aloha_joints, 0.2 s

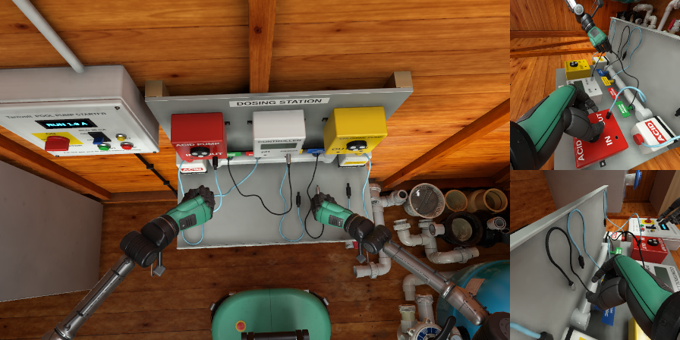R joints 46 51 -82 89 76 -5 -78, 528 -146 66, 76 0 -65, 0 100 0, 10, tips 15 29 125, 15 64 125, 7 44 74, -9 40 66, -21 39 60. L joints 61 73 -76 113 87 -22 -76, 520 204 258, 77 0 -63, 0 100 0, 11, tips 15 -28 124, 15 -65 126, 6 -44 74, -10 -40 66, -22 -39 60. Torso joints 427. Camera 333 77 1156, 26 -2 -97, -4 -100 1
[1.064, 1.277, -1.320, 1.971, 1.522, -0.377, -1.322, 0.12, 0.015, -0.028, 0.124, 0.015, -0.065, 0.126, 0.006, -0.044, 0.074, -0.010, -0.040, 0.066, -0.022, -0.039, 0.060, 0.799, 0.890, -1.426, 1.562, 1.322, -0.089, -1.370, 0.10, 0.015, 0.029, 0.125, 0.015, 0.064, 0.125, 0.007, 0.044, 0.074, -0.009, 0.040, 0.066, -0.021, 0.039, 0.060, 0.427]

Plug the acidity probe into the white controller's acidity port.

[1.064, 1.276, -1.320, 1.971, 1.521, -0.376, -1.322, 0.11, 0.016, -0.028, 0.124, 0.015, -0.065, 0.126, 0.006, -0.044, 0.074, -0.010, -0.040, 0.066, -0.021, -0.039, 0.059, 0.846, 0.864, -1.532, 1.508, 1.341, 0.017, -1.387, 0.11, 0.015, 0.029, 0.125, 0.015, 0.064, 0.126, 0.007, 0.044, 0.074, -0.009, 0.040, 0.066, -0.021, 0.039, 0.060, 0.427]
